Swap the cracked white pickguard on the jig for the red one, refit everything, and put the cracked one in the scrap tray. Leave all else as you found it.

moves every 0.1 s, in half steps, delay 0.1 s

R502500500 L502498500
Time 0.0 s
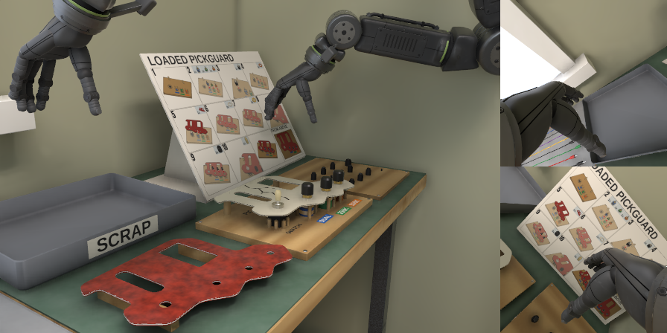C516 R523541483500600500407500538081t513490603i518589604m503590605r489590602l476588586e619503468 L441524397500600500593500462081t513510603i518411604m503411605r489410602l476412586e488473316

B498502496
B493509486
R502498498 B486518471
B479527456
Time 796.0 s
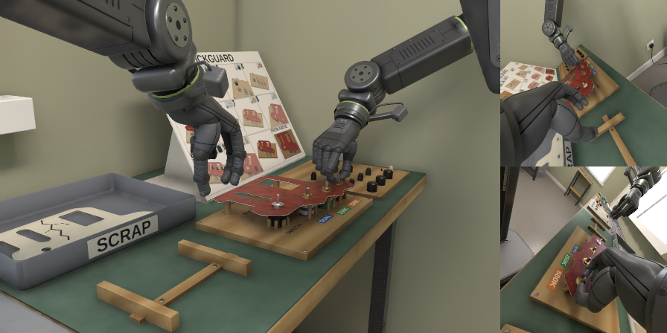C516 R541564443495600495436493424004t514527590i515549592m505536561r492534555l482533549e619486453 L492545382500600500449500414040t513487604i520434605m506435605r492466556l482467550e458479295

R502500498i501493497m500500497r500500498l501501498e524568482
Rt501507497i501493496r500500498e522572478
Rt501508497i502492496m500500498r500501498l500500498e519574474
R502500500t501509496i502491495m500500498l500500498e515576469
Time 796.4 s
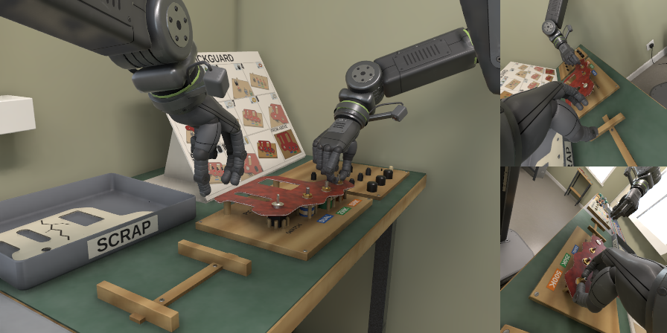C516 R541564443495600495436493424004t514526590i515549592m505537558r492534552l482534547e623495450 L492545382500600500449500414040t513487604i520434605m506435605r492466556l482467550e458479295

R502500500500504500500e515574467
R504500500500520500500t501510495i501490494m500501498r500501498l500501499e525560470
R504500500500538500500
R504500500500554500500t502512495i503489494m500501498r499501498l500501499
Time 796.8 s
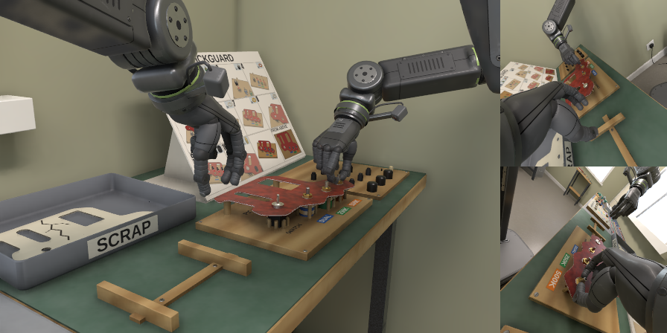C516 R541564443495600494435493424003t515527590i516549592m505537556r492535550l482534545e626506446 L492545382500600500449500414040t513487604i520434605m506435605r492466556l482467550e458479295

R504498500500560500500
R504500500500562502500i500488493r500501498l500500499
R504500502500562502500
R508500503500564502500
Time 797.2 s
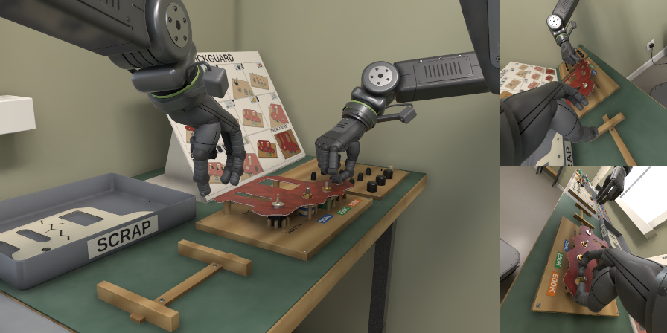C516 R541564443494600496415493447002t513528590i523547592m505538554r491536548l482535544e633507444 L492545382500600500449500414040t513487604i520434605m506435605r492466556l482467550e458479295

R512500503500564502500t505511494i496489493m500500499
R506502503500564502500
R500502502500560502500
R500502502500544502500
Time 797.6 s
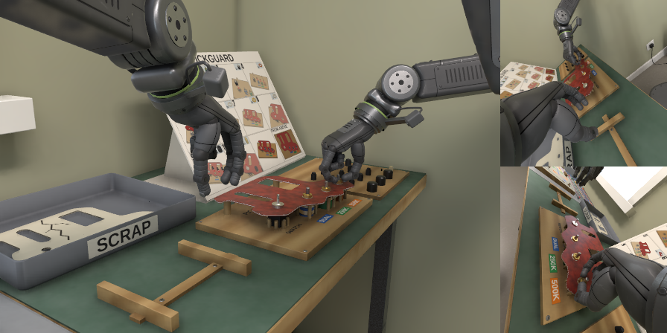C516 R542564443493600499403493478003t514529590i516551593m505538553r492536547l482535543e639507443 L492545381500600500449500414040t513487604i520434605m506435605r492466556l482467550e458479295

Rt502507497i502490495
Rt500502499i500497499
Rt499500500i500501500
Rt500499500i500502500
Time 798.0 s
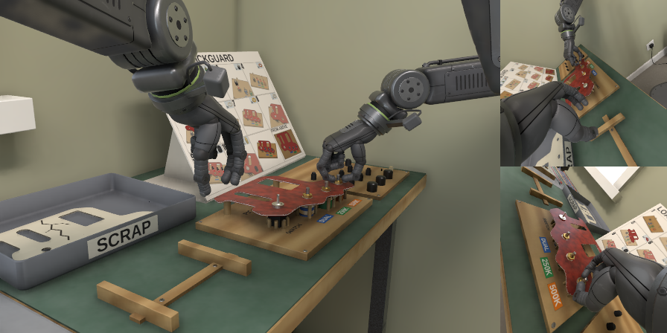C516 R541564443492600500400492496003t515528590i515550593m505538553r492536547l482535543e641508441 L492545382500600500449500414040t513487604i520434605m506435605r492466556l482467550e458479295

R502500500t500498500i500503500
Rt500497500i500503500
R500498498t499494501i499507500m500499502r500500501l500500501
Rt499496500i499505499m500500505r500498503
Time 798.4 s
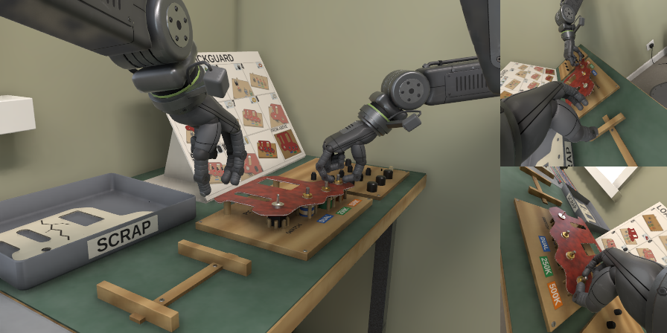C516 R542564444492600500400492497007t515526590i515553593m505538553r492536547l482535543e641508441 L492545382500600500449500414040t513487604i520434605m506435605r492466556l482467550e458479295

Ri499502499m500500505r500498505l500499504
Rt500499500i500500499m500500505r500499503l500499503
Rm500500504
Rm500499504r500500502l501499503
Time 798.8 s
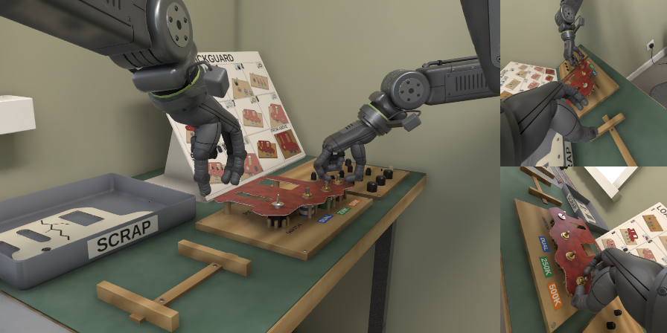C516 R541564443492600500400492497012t514522590i514557592m505537558r492534551l482534546e641508441 L492545382500600500449500414040t513487604i520434605m506435605r492466556l482467550e458479295

hold
hold
R500498498500466498500t500501500r500499503l500500501
R498496500500434498500t500503499i501497499r500500502
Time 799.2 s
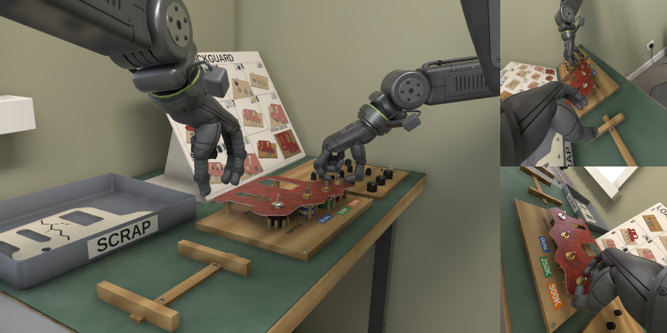C516 R541564443492600500400492497012t515522590i514557592m505536562r492534553l482533549e641508441 L492545382500600500449500414040t513487604i520434605m506435605r492466556l482467550e458479295

R498496500500406500500t500502500i500498500r500500502l500500501
R498498498500394502500t500503499i501496499r499500500
R498496496500388502500t500500501i500500501
R498496496500386504500
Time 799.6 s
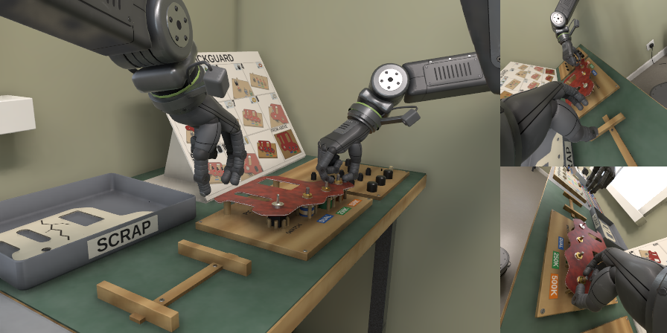C516 R541565443495600498409494459009t515524590i515555591m505536562r492534555l482533550e635506444 L492545382500600500449500414040t513487604i520434605m506435605r492466556l482467550e458479295

R498496496498384502500e398498514
R500498496498390502500t500501500i500497500e394480517
R500498498500418500500t500504500i500494500
R500498498500452500500t500504500
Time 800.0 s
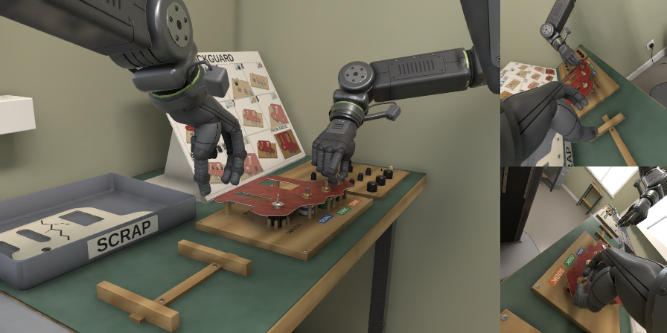C516 R541565443496600494454493411008t515524591i515554592m505536562r491534555l482533550e621506446 L492545382500600500449500414040t513487604i520434605m506435605r492466556l482467550e458479295

R502498498i501494500
Rt500498499i500499499
Rt500503497i501496497m500500499l500500499
Rt500505497i501494496m500500498r501500498l501500498
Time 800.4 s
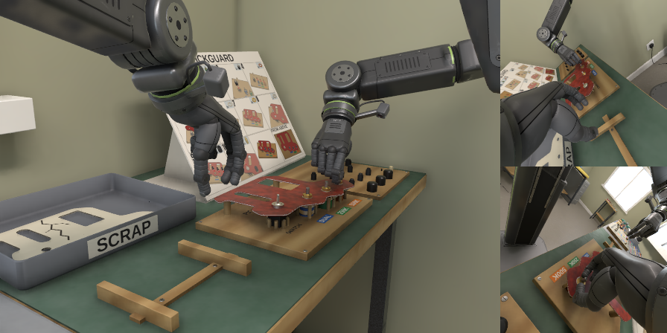C516 R541564443497600493467493406004t515526591i515549592m505536562r491534555l482533550e615504447 L492545382500600500449500414040t513487604i520434605m506435605r492466556l482467550e458479295

Rt500503499i501496498m500500497
R502500500500504500500t500504499i501495498r500500497l501500498
R502500500500520500500t500505498i501494497m500500498l500500498e516490506
R502500500500538500500t500506498i501493497m500500498r500500498
R502500500500552500500t501507497i501492496m500500498r500501498l500501498
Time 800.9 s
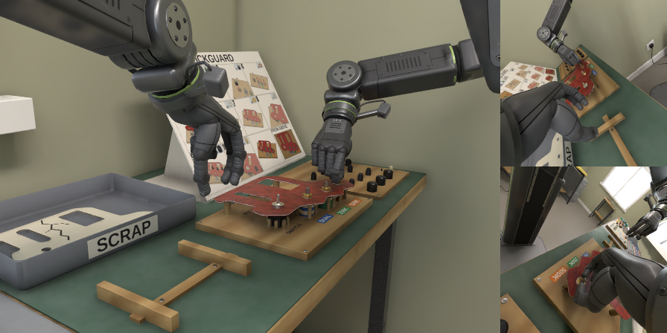C516 R541564443497600494463493407003t514527590i515549592m506536559r492534552l482533547e616504447 L492545382500600500449500414040t513487604i520434605m506435605r492466556l482467550e458479295

R502498500500558502500
R502500502500562502500t502508497i502491495m500500498r500501498
R502500502500562502500
R502500500500564502500t503509496i502489494m500501498r500501498l500501499
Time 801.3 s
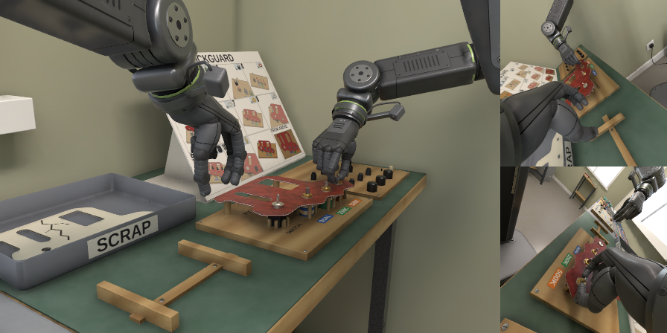C516 R541564443496600495440493420004t513527590i515549592m506536557r492534550l482534545e623503448 L492545382500600500449500414040t513487604i520434605m506435605r492466556l482467550e458479295

R504500500498564502500e549486497
R504500500498564502500t503511495i502488493m500501498l500501498
R504500502498560502500
R504500500500544502500r500501499
